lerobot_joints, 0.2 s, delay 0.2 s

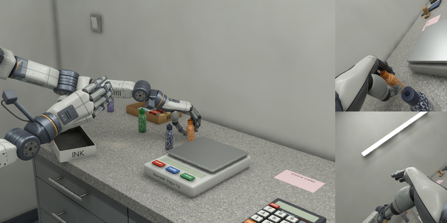R joints 20 66 -37 131 -110 -14 -115, 398 -54 305, 9 99 7, 90 -11 42, 96, tips 15 -12 123, 21 106 124, 4 106 125, -13 107 122, -28 104 102. L joints 57 35 -49 50 41 -29 18, 689 313 53, 37 2 -93, -93 -5 -37, 27, tips 15 -26 124, 21 -68 125, 4 -68 125, -12 -63 122, -28 -66 109. Torso joints 644. Camera 604 -1064 595, 0 95 -32, 100 0 1
{"right_j1.pos": 20.1, "right_j2.pos": 66.1, "right_j3.pos": -37.0, "right_j4.pos": 130.6, "right_j5.pos": -109.6, "right_j6.pos": -14.4, "right_j7.pos": -115.1, "right_grip.pos": 100, "right_thumb_x.pos": 14.9, "right_thumb_y.pos": -12.0, "right_thumb_z.pos": 123.1, "right_index_x.pos": 21.1, "right_index_y.pos": 105.6, "right_index_z.pos": 124.2, "right_middle_x.pos": 3.9, "right_middle_y.pos": 106.3, "right_middle_z.pos": 125.3, "right_ring_x.pos": -12.6, "right_ring_y.pos": 106.7, "right_ring_z.pos": 121.6, "right_little_x.pos": -28.1, "right_little_y.pos": 104.3, "right_little_z.pos": 102.2, "left_j1.pos": 56.8, "left_j2.pos": 35.0, "left_j3.pos": -48.9, "left_j4.pos": 49.6, "left_j5.pos": 41.1, "left_j6.pos": -29.5, "left_j7.pos": 18.4, "left_grip.pos": 28, "left_thumb_x.pos": 15.1, "left_thumb_y.pos": -26.3, "left_thumb_z.pos": 124.1, "left_index_x.pos": 20.9, "left_index_y.pos": -67.8, "left_index_z.pos": 125.1, "left_middle_x.pos": 3.5, "left_middle_y.pos": -67.8, "left_middle_z.pos": 125.2, "left_ring_x.pos": -12.4, "left_ring_y.pos": -63.0, "left_ring_z.pos": 121.8, "left_little_x.pos": -28.0, "left_little_y.pos": -65.5, "left_little_z.pos": 109.0, "t1.pos": 644.2}

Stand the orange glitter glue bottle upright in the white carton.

{"right_j1.pos": 20.0, "right_j2.pos": 66.0, "right_j3.pos": -38.0, "right_j4.pos": 130.1, "right_j5.pos": -111.2, "right_j6.pos": -15.3, "right_j7.pos": -114.2, "right_grip.pos": 100, "right_thumb_x.pos": 14.9, "right_thumb_y.pos": -12.0, "right_thumb_z.pos": 123.1, "right_index_x.pos": 21.1, "right_index_y.pos": 105.6, "right_index_z.pos": 124.3, "right_middle_x.pos": 3.9, "right_middle_y.pos": 106.3, "right_middle_z.pos": 125.3, "right_ring_x.pos": -12.6, "right_ring_y.pos": 106.7, "right_ring_z.pos": 121.6, "right_little_x.pos": -28.1, "right_little_y.pos": 104.3, "right_little_z.pos": 102.2, "left_j1.pos": 57.1, "left_j2.pos": 35.0, "left_j3.pos": -50.8, "left_j4.pos": 48.8, "left_j5.pos": 41.7, "left_j6.pos": -28.2, "left_j7.pos": 19.2, "left_grip.pos": 12, "left_thumb_x.pos": 15.0, "left_thumb_y.pos": -37.0, "left_thumb_z.pos": 122.1, "left_index_x.pos": 20.5, "left_index_y.pos": -61.7, "left_index_z.pos": 124.3, "left_middle_x.pos": 3.7, "left_middle_y.pos": -63.3, "left_middle_z.pos": 124.3, "left_ring_x.pos": -12.4, "left_ring_y.pos": -61.8, "left_ring_z.pos": 121.8, "left_little_x.pos": -27.0, "left_little_y.pos": -64.2, "left_little_z.pos": 109.0, "t1.pos": 676.3}
